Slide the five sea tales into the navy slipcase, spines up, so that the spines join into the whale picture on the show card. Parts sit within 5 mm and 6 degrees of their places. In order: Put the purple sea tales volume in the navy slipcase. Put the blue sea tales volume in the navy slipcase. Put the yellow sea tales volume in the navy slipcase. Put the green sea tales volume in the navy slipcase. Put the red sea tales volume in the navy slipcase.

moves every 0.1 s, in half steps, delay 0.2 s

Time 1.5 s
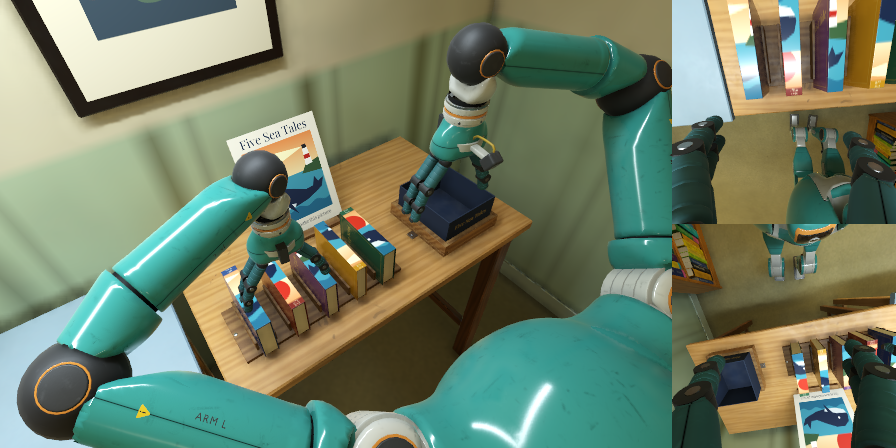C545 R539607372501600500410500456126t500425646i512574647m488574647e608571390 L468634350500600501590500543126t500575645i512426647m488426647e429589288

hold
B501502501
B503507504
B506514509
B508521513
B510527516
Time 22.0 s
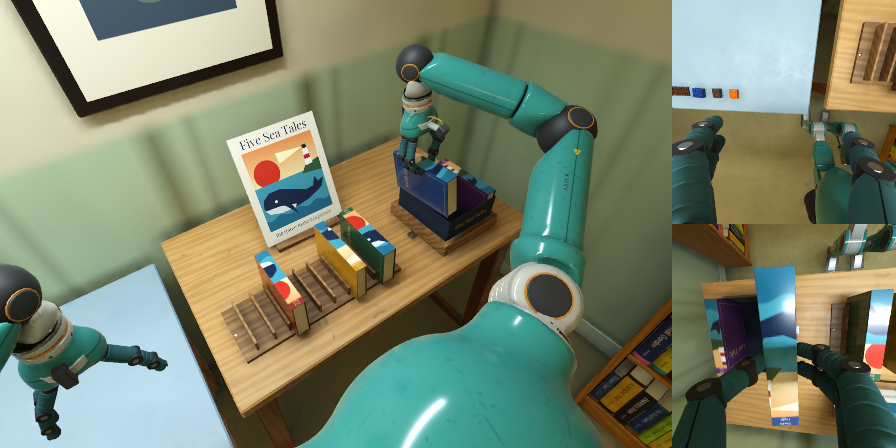C545 R545632434519598500419515443028t500474645i512519647m488519646e597596398 L407634304500600501583500555126t500575645i512426647m488426647e396600234

R574498549501500496500
R556502536501500496500
R535504523501500496500
R518504513
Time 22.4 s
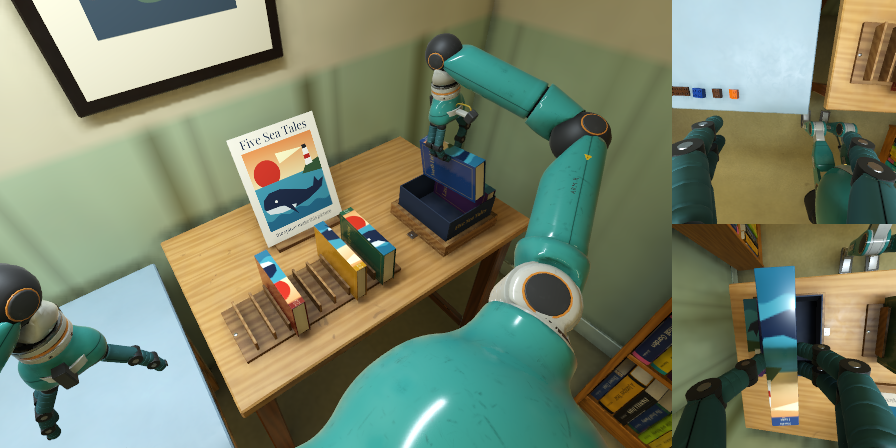C545 R561633445521598500420517443028t500474645i512519647m488519646e601598396 L407634304500600501583500555126t500575645i512426647m488426647e396600234

R509504505
R502502501
hold
hold
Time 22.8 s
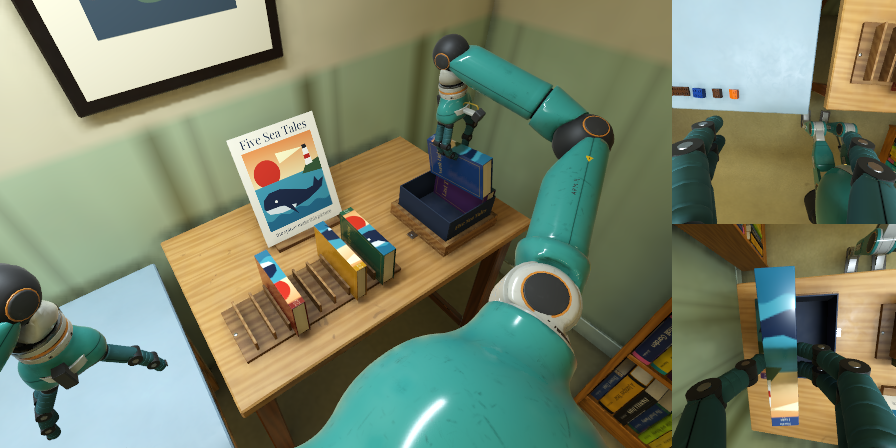C545 R564634447522598500420518443028t500474645i512519647m488519646e602598396 L407634304500600501583500555126t500575645i512426647m488426647e396600234

hold
R495510509501500498500
R491522519
R493524517
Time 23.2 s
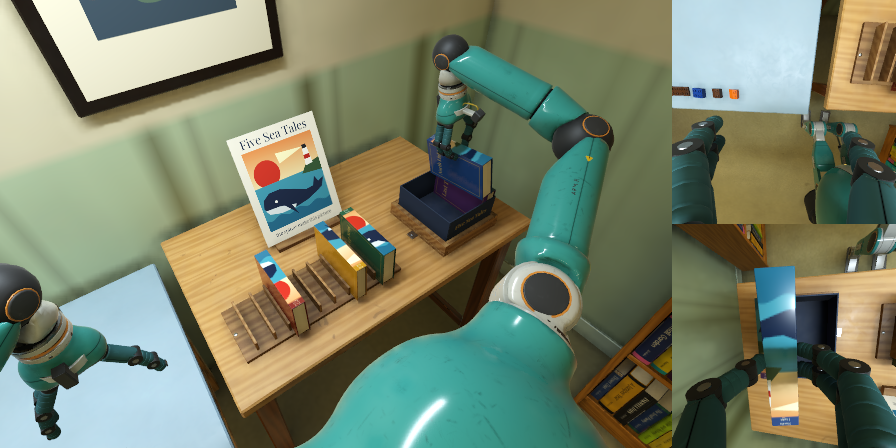C545 R563635447522597501420519443028t500474645i512519647m488519646e602599396 L407634304500600501583500555126t500575645i512426647m488426647e396600234

R495520512
R498518509e496498502
R499520507
R503524500504500501500
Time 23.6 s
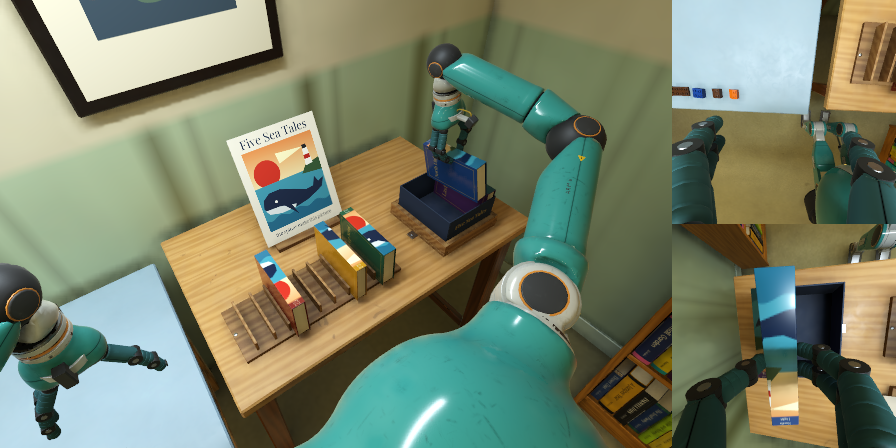C545 R562641450523597500420519443028t500474645i512519647m488519646e600599398 L407634304500600501583500555126t500575645i512426647m488426647e396600234

R509534492507500504500
R515546489512500508500
R516554490513500509500t500522492i500481493m500482494
R511556494510500506500t500520493i500483494m500484495
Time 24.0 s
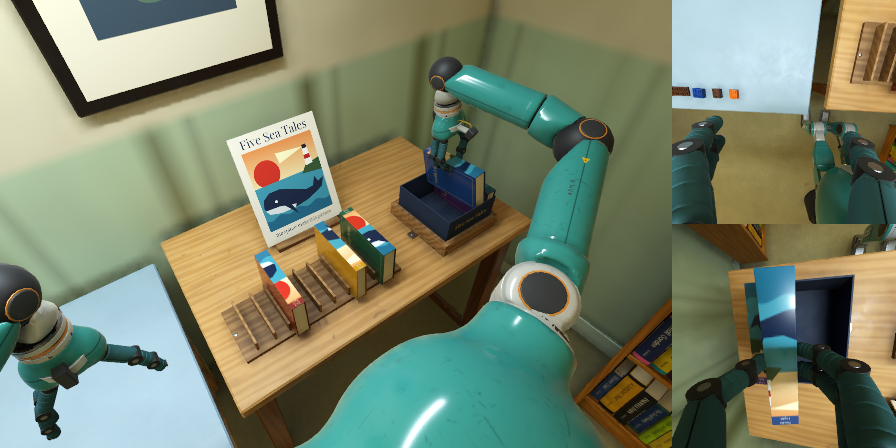C545 R564649450520598505419519444028t500474645i512519647m488519646e606601395 L407634304500600501583500555126t500575645i512426647m488426647e396600234

R505552497t500518494i500484494m500485495
R503542500502500501500t500517495i500485495m500486496
R503530500t500516495i500486495m500487496
R501518498t500516495m500488496
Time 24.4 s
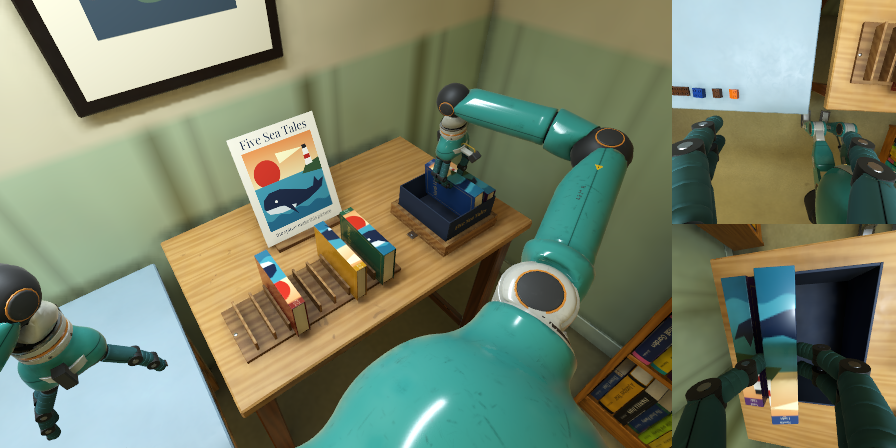C545 R565660449516598510419519445029t500474645i512519647m488519647e611604392 L407634304500600501583500555126t500575645i512426647m488426647e396600234

R500508500t500515495i500488496
R500502500m500489496
R500502500t500514496m500490497
hold
hold
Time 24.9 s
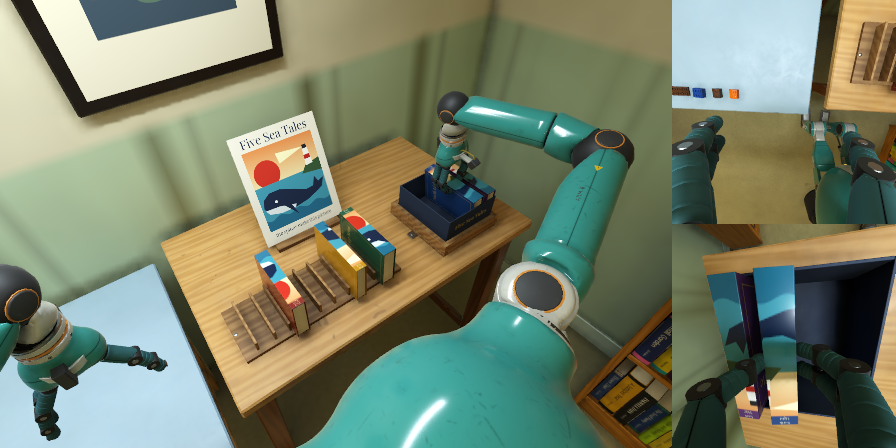C545 R565663449516598510419519445029t500473645i512519646m488519646e611604392 L407634304500600501583500555126t500575645i512426647m488426647e396600234

Rt500507498i500494498m500495498
R498500499501500498500t500501500i500499500m500499500
R500494500504498493500t500499500i500502500m500502500
R503488503506498490500t500498500i500503500m500503500
R511488509506500490500t500497500i500503500m500503500
R519492512505500491500
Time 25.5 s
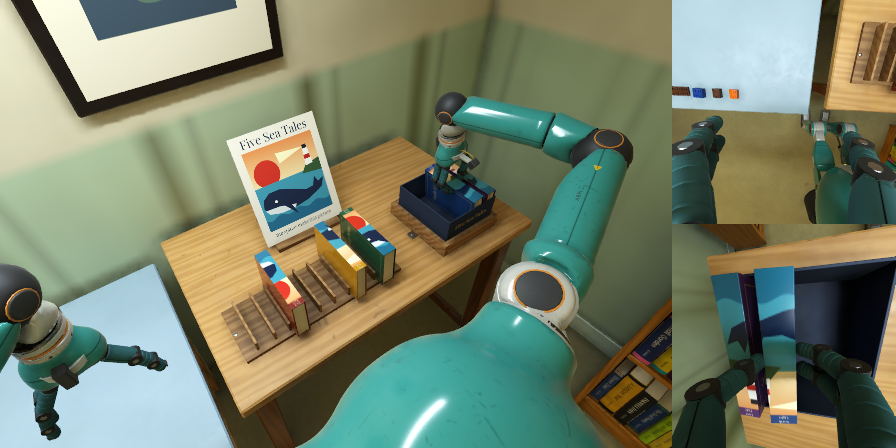C545 R566662449520597513420524445033t500471646i512521647m488521647e611604392 L407634304500600501583500555126t500575645i512426647m488426647e396600234

R521496513t500496500
R518498510i500507500m500506500
R507496504499500502500t500501500m500506500
R500490500m500506500
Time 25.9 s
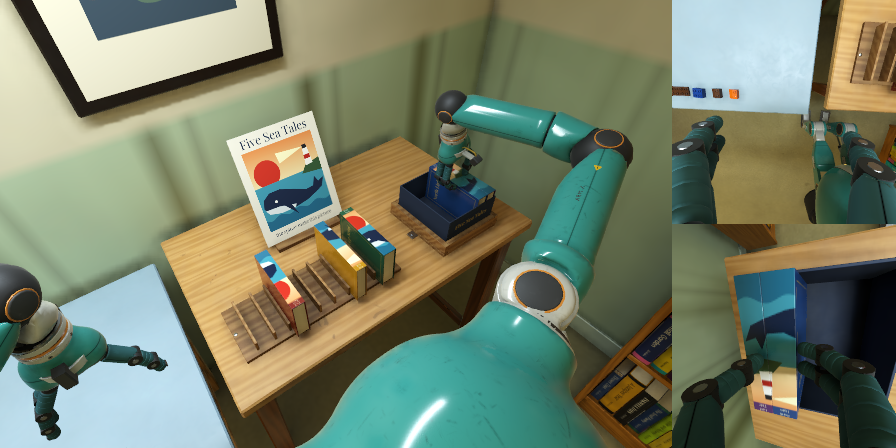C545 R569660452524596515421528445039t500468646i512524647m488524647e611604392 L407634304500600501583500555126t500575645i512426647m488426647e396600234

R497480500499500502500m500503500
R496470499t500499500i500502500m500502500
R487462491500500503500t500499500i500501500
R473462482
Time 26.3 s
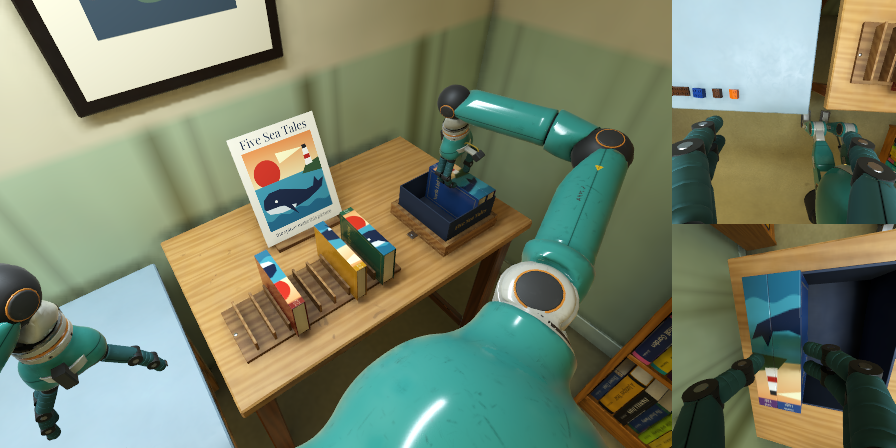C545 R569656452523596514421527445043t500470646i512529647m488529647e611604392 L407634304500600501583500555126t500575645i512426647m488426647e396600234

R451474468497500503500
R431490455495500506500e479490511
R419498447495500506500e475488513
R413498445495502506500e469490518
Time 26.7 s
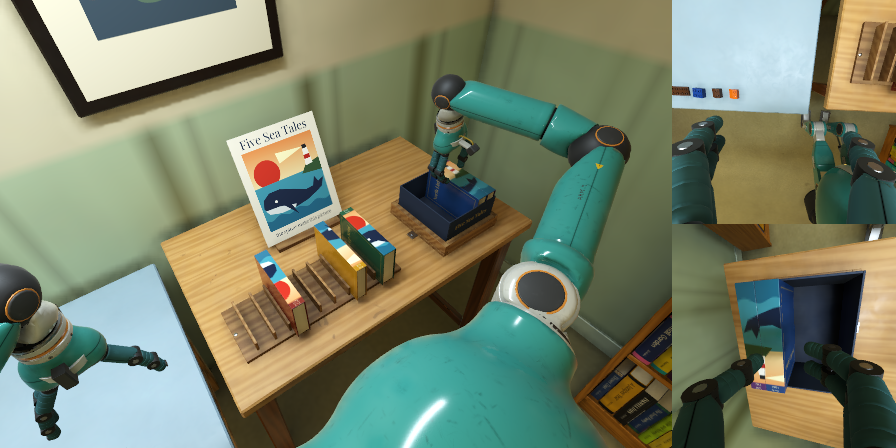C545 R559651445520597513420523445044t500469646i512530647m488530647e608602394 L407634304500600501583500555126t500575645i512426647m488426647e396600234

R414500443495502506500e464492519
R414500443495500509500e463490518
R414500446495500509500
R414500446495500509500
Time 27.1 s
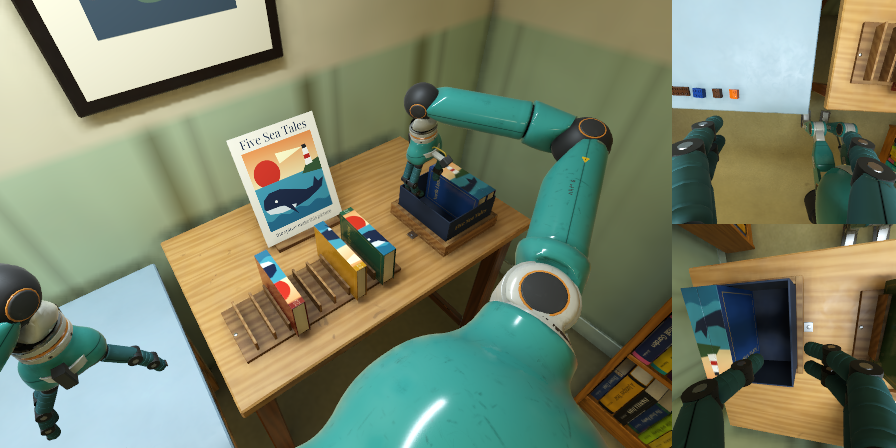C545 R540651432515598509419518445044t500469646i512530647m488530647e600600397 L407634304500600501583500555126t500575645i512426647m488426647e396600234

R413500445493500508500
R416500444493500508500
R414500443495500509500e444488515
R416500444496500507500e441486512
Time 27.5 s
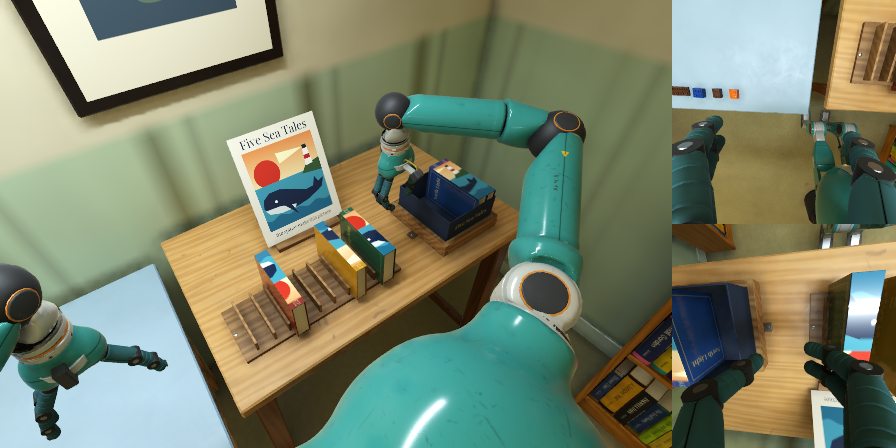C545 R522650420510599505418511444044t500469646i512530647m488530647e589599402 L407634304500600501583500555126t500575645i512426647m488426647e396600234

R416498444496500507500e436490513
R414500446495500509500e434494511
R419500447493500508500e438498510
R426500451495500506500e439496505
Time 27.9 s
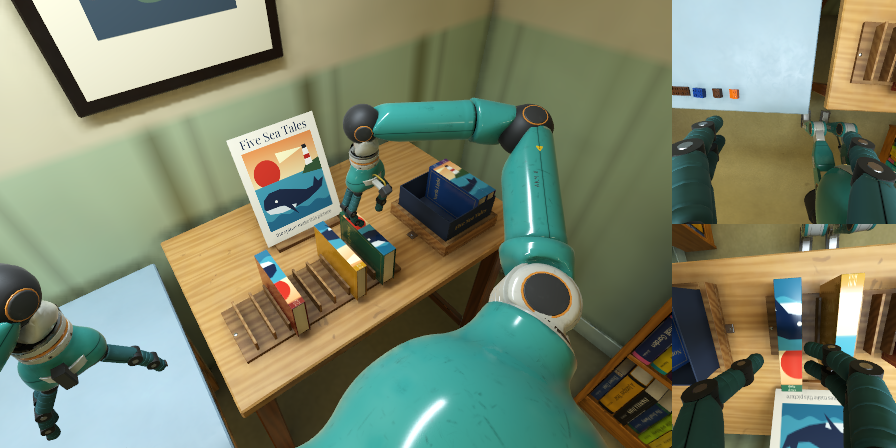C545 R503650407505600503417505444044t500469646i512530647m488530647e575596404 L407633304500600501583500555126t500575645i512426647m488426647e396600234

R444500464498500506500
R465500477499500504500
R482502487
R493504496499500502500
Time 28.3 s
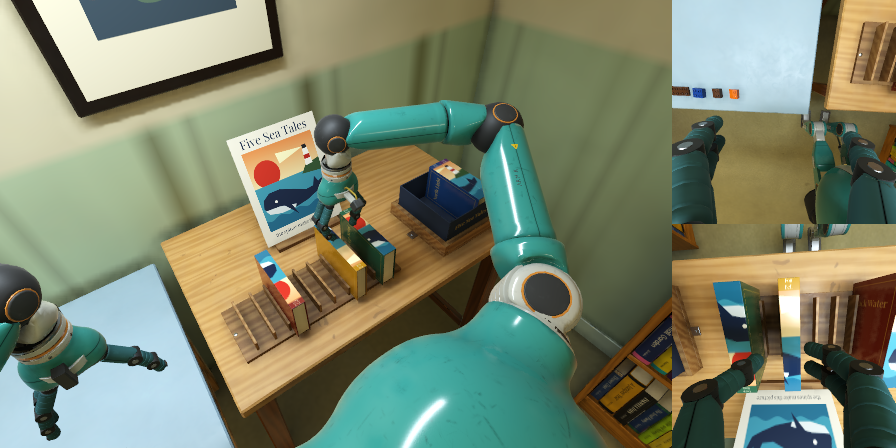C545 R490651398501600500417501444044t500469646i512530647m488530647e565595405 L407634304500600501583500555126t500575645i512426647m488426647e396600234

hold
hold
hold
R501518498t500503500i500498500m500498500
R501536498499500502500t500507499i500495499m500495499
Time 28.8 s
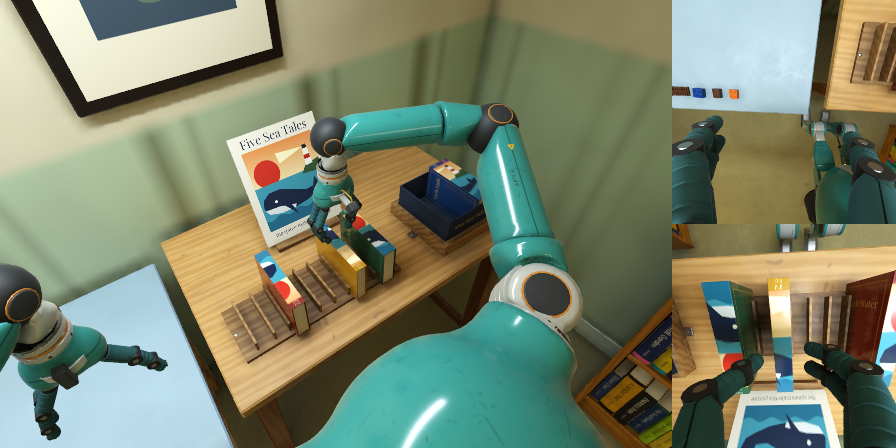C545 R490651398500600500417500444044t500469646i512530647m488530647e564596405 L407634304500600501583500555126t500575645i512426647m488426647e396600234

R502548501t500503499i500498499m500498499
R502552501t500507498i500494499m500494499
R500544500t500504500i500496500m500496500
R500530500t500503501e499506502
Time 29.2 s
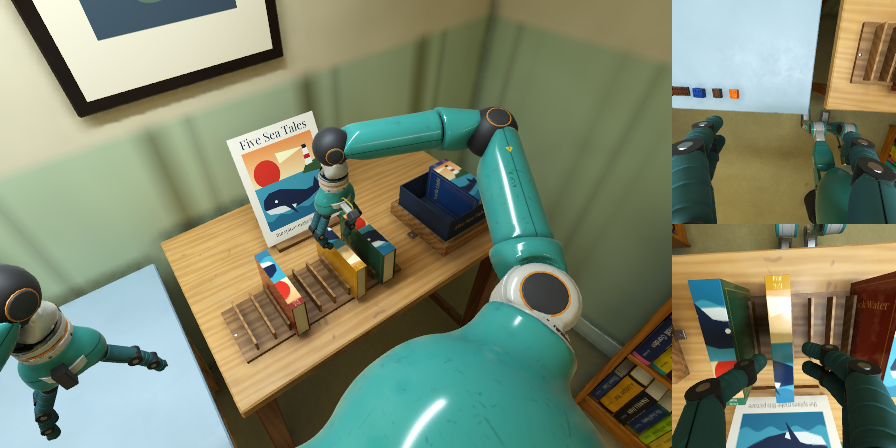C545 R490659398500600499417499444036t500473645i512527646m488527646e565600407 L407634304500600501583500555126t500575645i512426647m488426647e396600234

R500514500t500499501i500497501m500497501
Rt500497501i500496501m500497501
R500500500i500496500m500496500
Rt500498500i500495500m500495500
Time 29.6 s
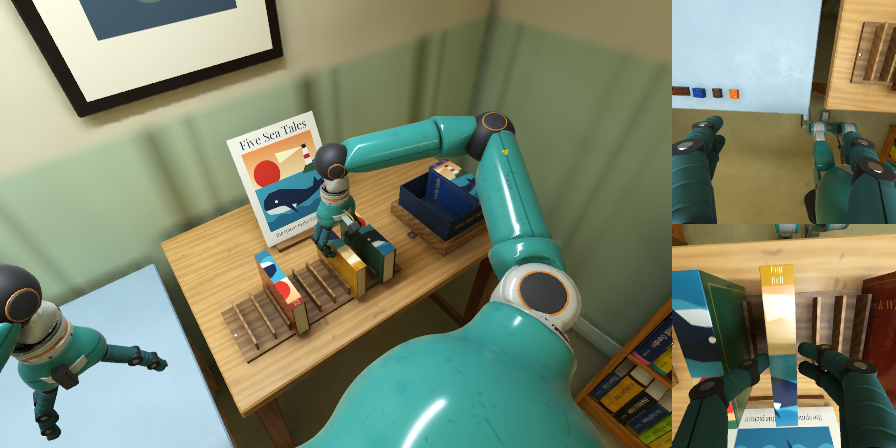C545 R490665398500600499417499444030t500476645i512523647m488523646e564601407 L407634304500600501583500555126t500575645i512426647m488426647e396600234

R500500500498500499500i500494500m500495500
Rm500495500
Ri500494500m500495500
R500498500i500500499m500495500
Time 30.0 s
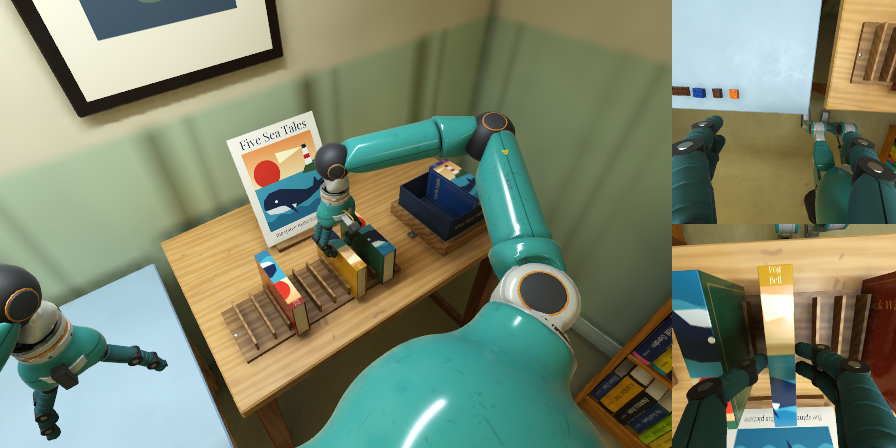C545 R490665398500600498417499444027t500473646i512517647m488518647e564601407 L407634304500600501583500555126t500575645i512426647m488426647e396600234

R500486500t500505499i500496499m500497499
R500468500t500516495i500490496m500491496
R500442500t500524491i500483493m500485493
R500418500t500525490i500481492m500482492
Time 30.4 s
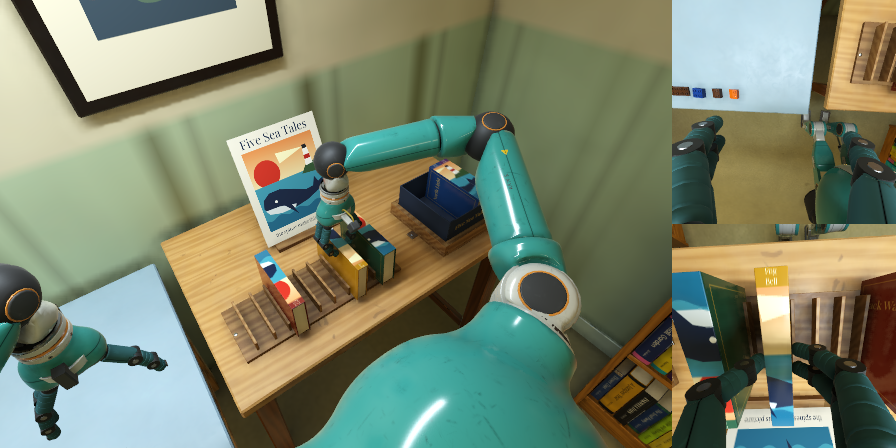C545 R490663398500600498417499444025t500473646i512515647m488515647e564600407 L407634304500600501583500555126t500575645i512426647m488426647e396600234

R502406501t500516493i500486494m500486494e499460486
R503404503t500508497i500491497m500491497e500458484
R512420508500504500500t500492508i500506506m500506506
R525442517500512500500t500492507i500505505m500506505
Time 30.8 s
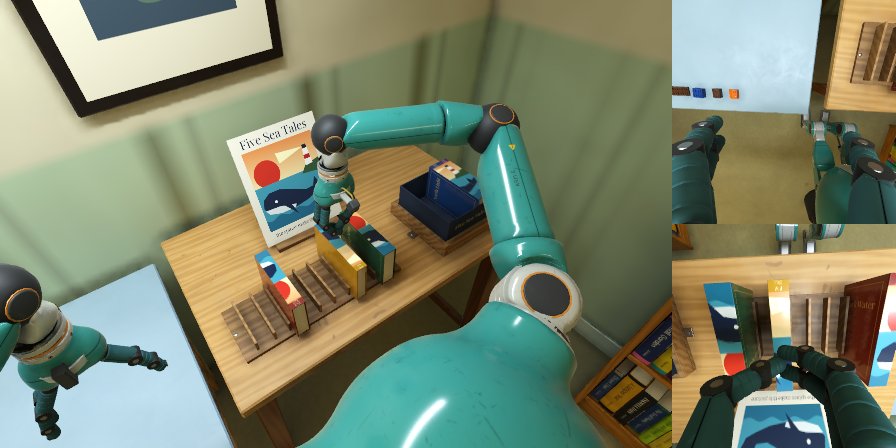C545 R490645398500600499417499444000t500494638i512501641m488501641e565592404 L407633304500600501583500555126t500575645i512426647m488426647e396600234

R544464528501534498500t500494505i500503504m500503504
R556482539504556498500t500501502
R562494541505576497500
R562498541507586498500t500504500e553494488
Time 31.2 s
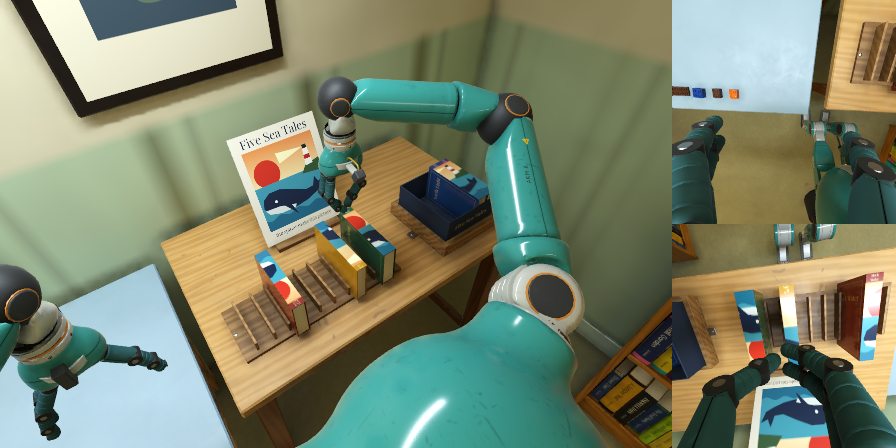C545 R497633403500600499408500460001t500487645i512505646m488506646e572590402 L407634304500600501583500555126t500575645i512426647m488426647e396600234

R562500541507590501500t500505500e553494485
R562500541507592501500t500504498i500497499m500498499e552500487
R562500544507592501500t500512495i500490496m500491496e547504488
R562500544509592502500t500519489i500484492m500484492e546504487
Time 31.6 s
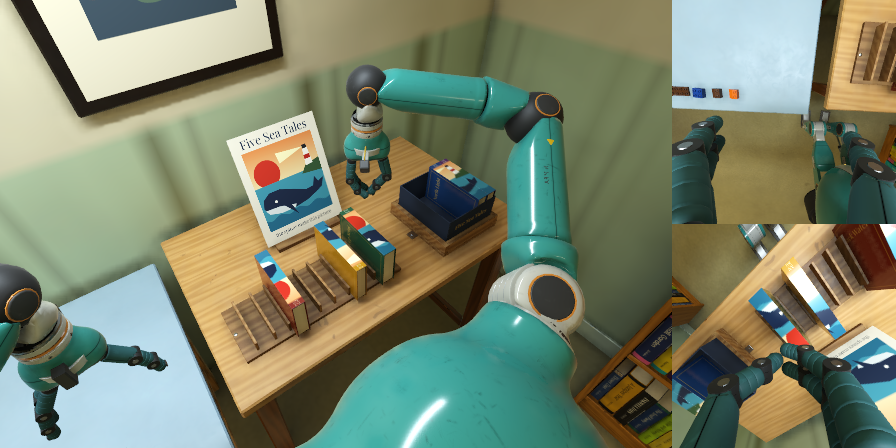C545 R511633412502600504403501523000t500492645i512504647m488505646e584589400 L407634304500600501583500555126t500575645i512426647m488426647e396600234

R564500543507592504500t500519489i500485492m500484492e546508487
R562500541509590505500t500511494i500491495m500490496e543510487
R564502543509590505500t500504498i500496498m500496499e540506485
R562500541510590506500t500498501i500502501m500502501
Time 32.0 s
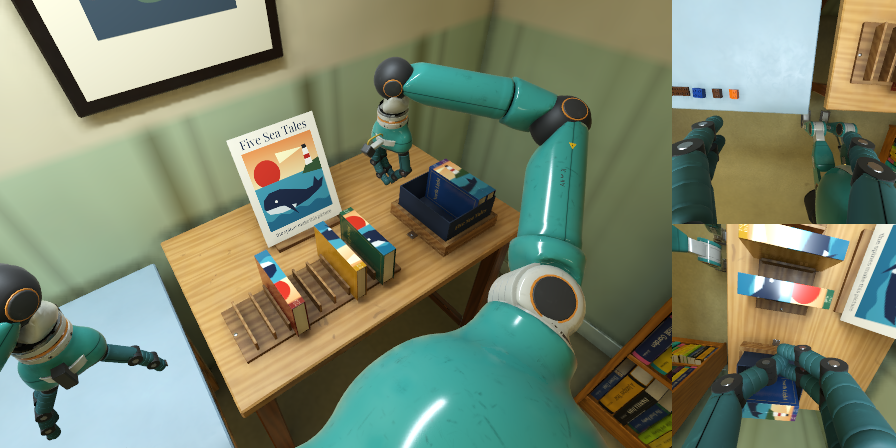C545 R524633422503600508440496580000t500496643i512501645m488501645e594591397 L407634304500600501583500555126t500575645i512426647m488426647e396600234

R561500543512590508500t500498500
R561500543511592509500t500499500i500501500
R562500541511590509500
R562500541511588509500
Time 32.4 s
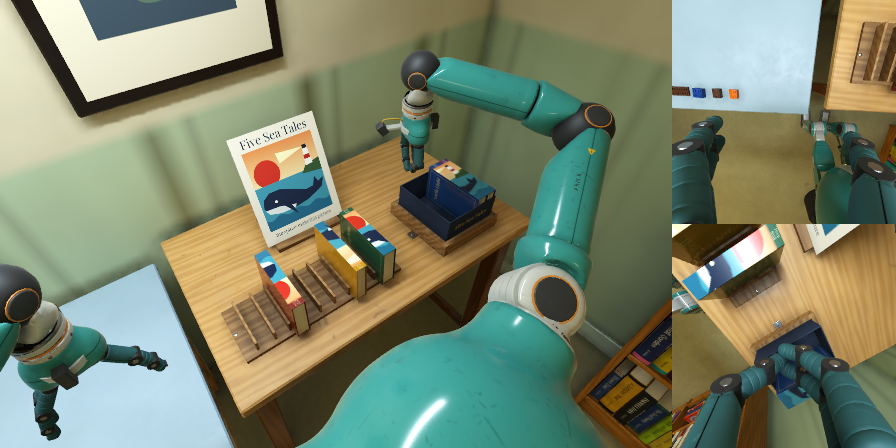C545 R538633432505599513504487599000t500494644i512503646m488503646e602593394 L407634304500600501583500555126t500575645i512426647m488426647e396600234

R561500540512586511500
R553500536512578511500
R540502527509558508500m500499500
R525504520506538505500i500499500
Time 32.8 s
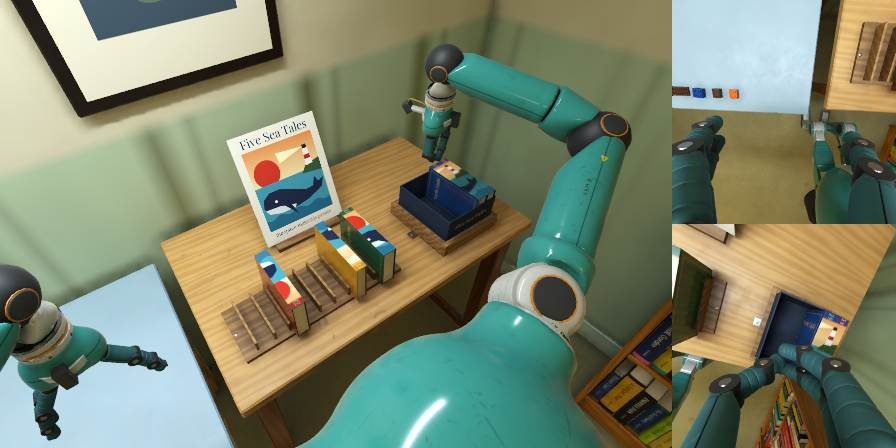C545 R551633441507598517565483574000t500494644i512503646m488503646e608596392 L407634304500600501583500555126t500575645i512426647m488426647e396600234

R515506510503522503500t500501500
R505508504502510501500
hold
R500502500
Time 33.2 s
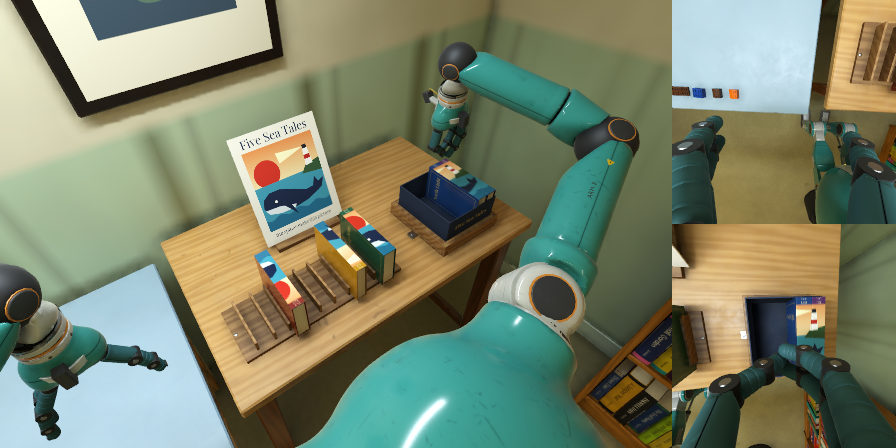C545 R556634445508598519582483554000t500494644i512502646m488502646e609597391 L407634304500600501583500555126t500575645i512426647m488426647e396600234

hold
hold
R487500491497500500500
R470500479t500495501i500506501m500506501
R445500462496500502500t500484502i500514501m500514501e481484507
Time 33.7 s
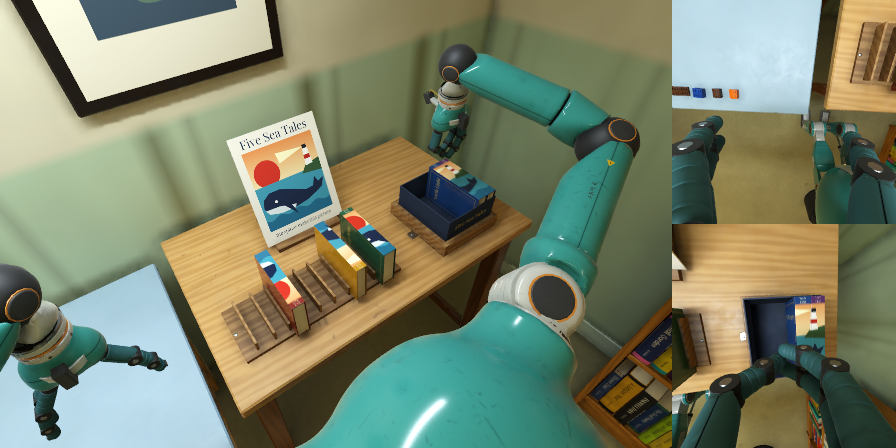C545 R556634444508598519583483554000t500494644i512502646m488502646e609597391 L407634304500600501583500555126t500575645i512426647m488426647e396600234

R425498450495500503500t500477501i500526500m500526500
R411498440492498503500t500480500
R407500436492498503500i500516500m500517500
R405500438492500503500i500508500m500508500
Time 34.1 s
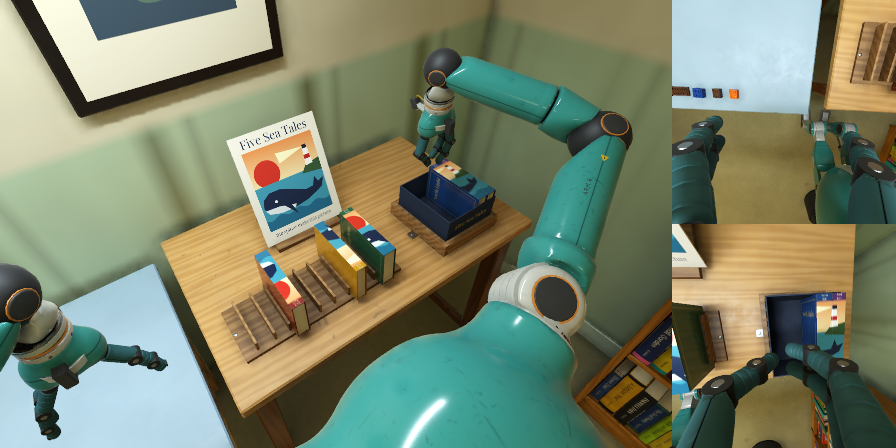C545 R543634435507599515583486554024t500477646i512518647m488518647e602594394 L407634304500600501583500555126t500575645i512426647m488426647e396600234

R405502438490500505500t500498500e439476518
R407512436490500505500e440476514
R407522436492500503500
R408538438492500503500
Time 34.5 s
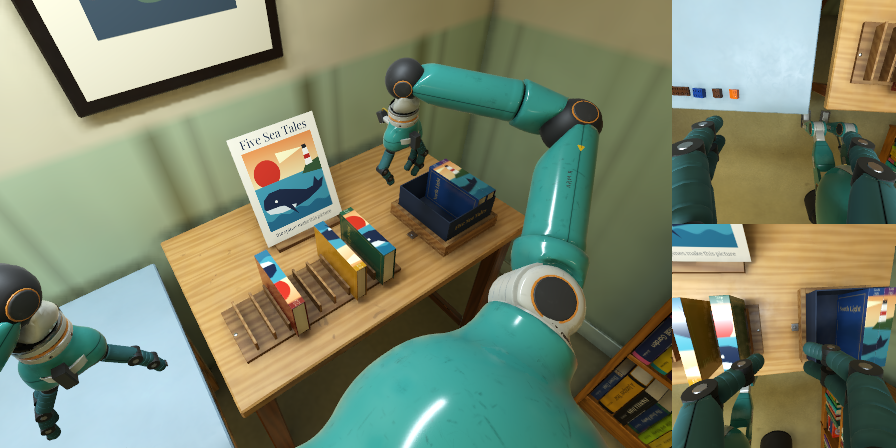C545 R522635421504600509583491556043t500469645i512530647m488530647e589589398 L407634304500600501583500555126t500575645i512426647m488426647e396600234

R407550439490500505500
R413552442492500506500e431502514
R420550446493500505500e433500510
R441538458495500503500
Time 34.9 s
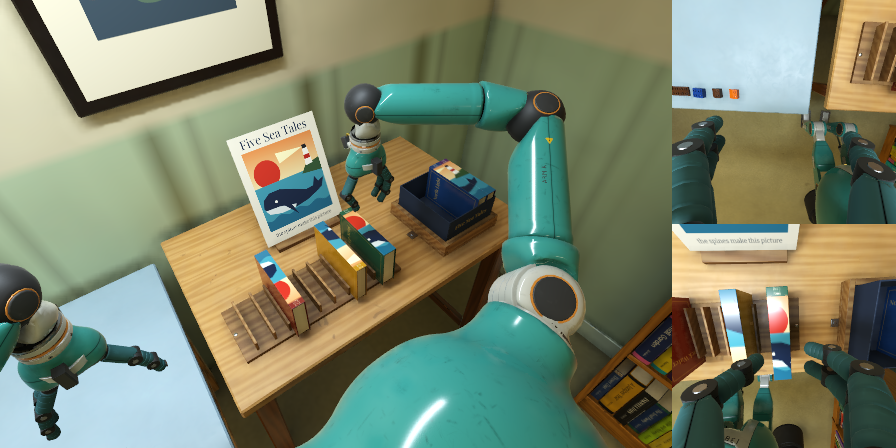C545 R500645405502600502583497556044t500469645i512530647m488530647e574588401 L407634304500600501583500555126t500575645i512426647m488426647e396600234

R460524473
R479512487497500503500
R491504495
hold
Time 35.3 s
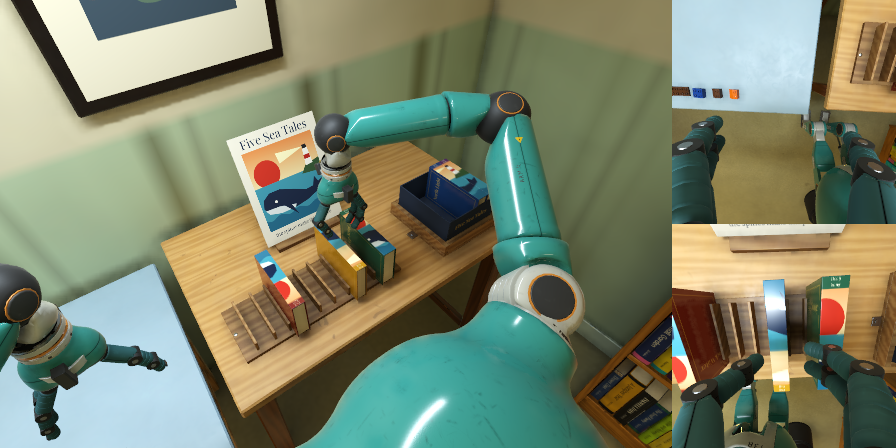C545 R490651399501600499583500556044t500469645i512530647m488530647e565589402 L407634304500600501583500555126t500575645i512426647m488426647e396600234

hold
R500500500
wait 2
R501516498501498498500t500502500i500498500m500498500
R501534498t500507499i500495499m500495499
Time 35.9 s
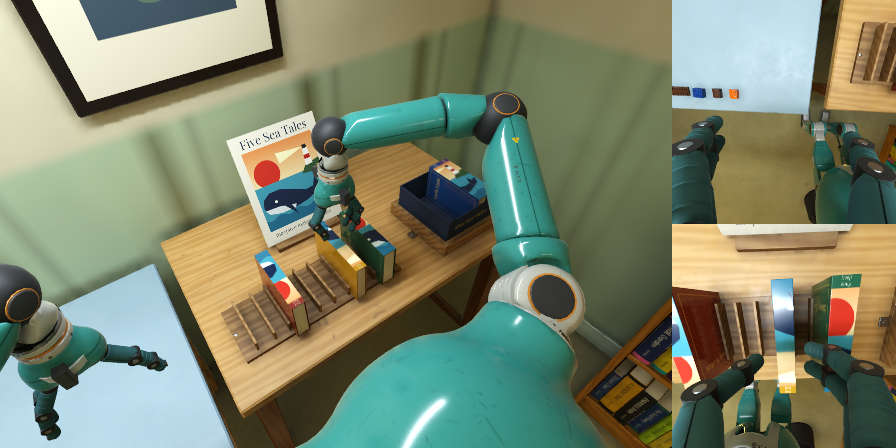C545 R490651398500600499583501556044t500469645i512530647m488530647e565589403 L407634304500600501583500555126t500575645i512426647m488426647e396600234

R501548498503500500500t500503500i500498500m500498500
R502552501t500508498i500494499m500494499
R502544501t500504500i500496500m500496500
R500528500
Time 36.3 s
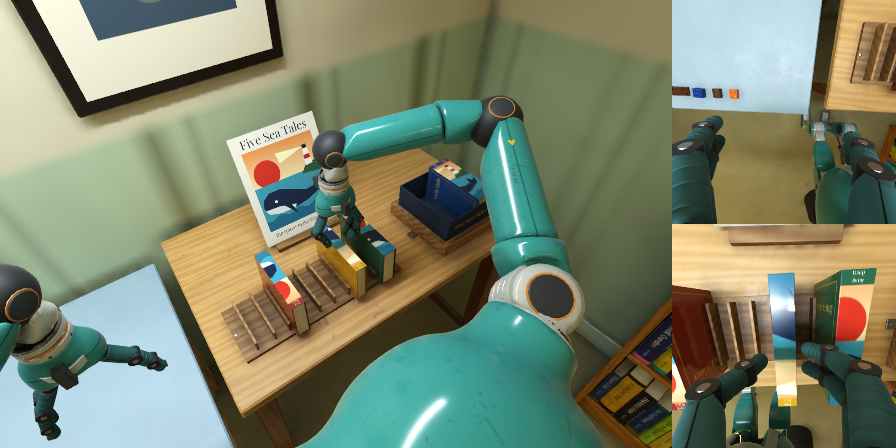C545 R490660398500600500583499556036t500474645i512527646m488527646e564593404 L407634304500600501583500555126t500575645i512426647m488426647e396600234

R500514500t500502501i500496500m500496500
Rt500503501i500496501m500496501
R500500500t500504501
Rt500499500i500496500m500496500
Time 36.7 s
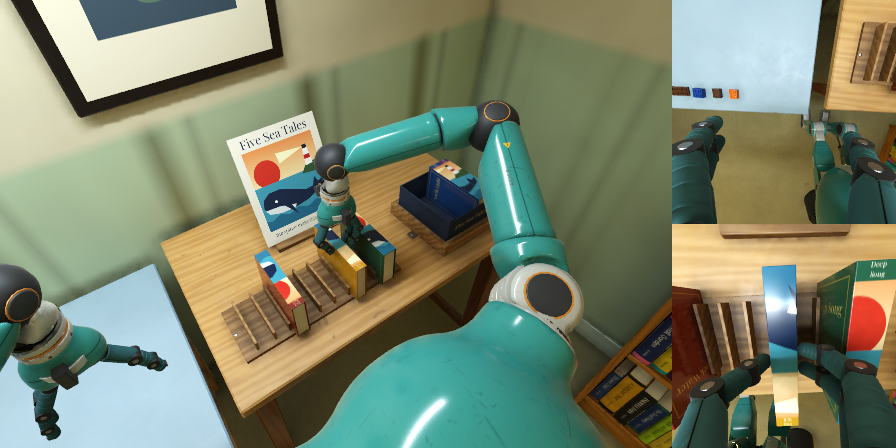C545 R490664398500600500583500556027t500478645i512522646m488522646e564594405 L407634304500600501583500555126t500575645i512426647m488426647e396600234

Rt500505498m500496498
Rt500515494i500489496m500489496
R498498499t500524490i500484494m500484494
R498486499t500524489i500482493m500482493
R500466500t500524489i500481493m500481493
R500438500e503470487
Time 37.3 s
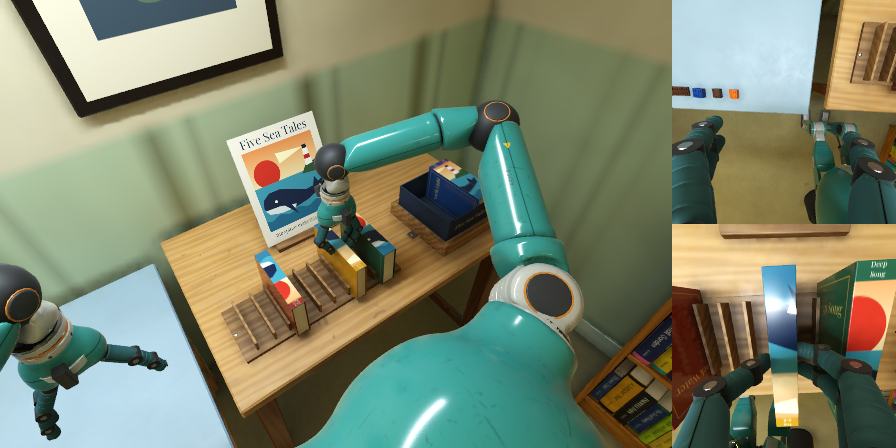C545 R490664398501600500583499556023t500480645i512520646m488520646e564594405 L407634304500600501583500555126t500575645i512426647m488426647e396600234

R501414498
R501400498
R504402501
R513418509500496497500
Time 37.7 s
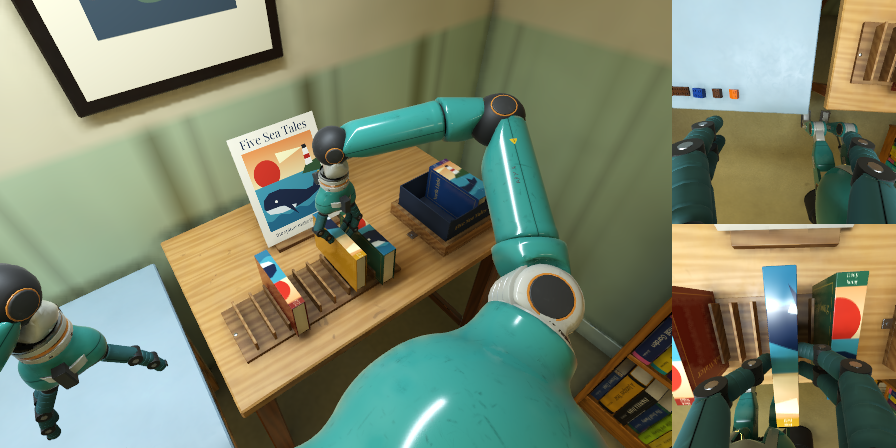C545 R490650398500600500583500556022t500481645i512520646m488520646e565587402 L407634304500600501583500555126t500575645i512426647m488426647e396600234

R525440517500486497500
R543464527500466497500
R556480536498444496500e544506499
R563492540498424493500e545512500
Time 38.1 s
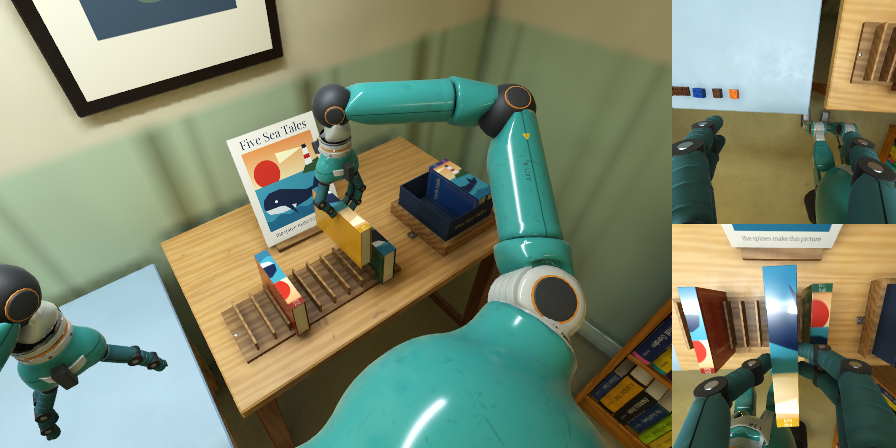C545 R496633402501600500575499566022t500481645i512520646m488520646e569585400 L407634304500600501583500555126t500575645i512426647m488426647e396600234

R563496540498412493500e544516501
R563498540497408495500
R563498540495408493500
R563500540494408492500
